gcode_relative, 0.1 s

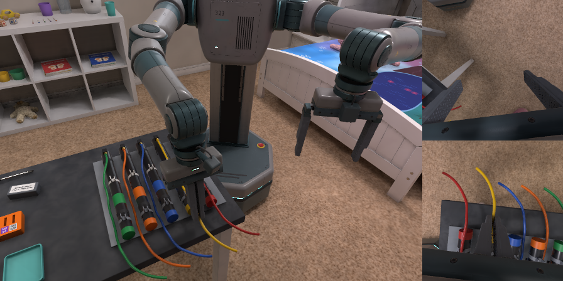R 830 -27 768, 13 9 -99, 55 -84 -1, 5. L 687 276 883, 0 0 -100, 0 100 0, 128. Camera 1230 51 1325, -77 -9 -63, -13 99 1

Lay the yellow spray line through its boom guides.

T1 G91 G1 X0.0 Y0.0 Z0.0 A0.0 B0.0 C0.0 S0.0
